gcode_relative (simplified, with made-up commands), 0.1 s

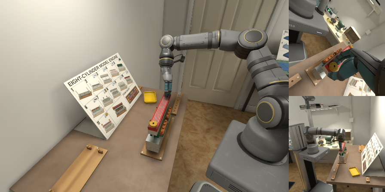R 450 29 171, 1 -1 -100, -56 83 -1, 33, tips 13 16 104, 20 62 105, 6 62 105. Base. Camera 151 532 521, 55 -63 -54, -76 -65 -1

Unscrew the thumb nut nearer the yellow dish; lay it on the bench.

G91 G1 X-0.2 Y0.5 Z0.2 A0.0 B0.1 C-12.9 S33.9
